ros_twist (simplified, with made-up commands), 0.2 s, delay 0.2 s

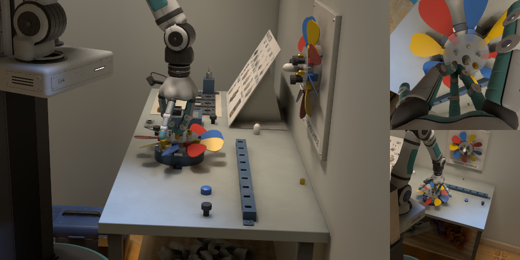R 461 71 96, 0 0 -100, 90 43 0, 0, tips 0 -5 146, 112 -36 130, 6 4 150, -6 5 149, -112 -37 130. Camera 1183 -1358 614, -40 86 -31, 90 43 3

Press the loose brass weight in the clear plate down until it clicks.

twist: {linear: {x: -0.005, y: -0.001, z: -0.031}, angular: {x: 0.00, y: -0.01, z: 0.00}}
gripper: {position: 0.018}
thumb: {thumb_x: 0.000, thumb_y: -0.040, thumb_z: 0.042}
index: {index_x: -0.020, index_y: 0.007, index_z: 0.016}
middle: {middle_x: 0.026, middle_y: 0.034, middle_z: 0.041}
ring: {ring_x: -0.022, ring_y: 0.035, ring_z: 0.040}
little: {little_x: 0.017, little_y: 0.005, little_z: 0.014}
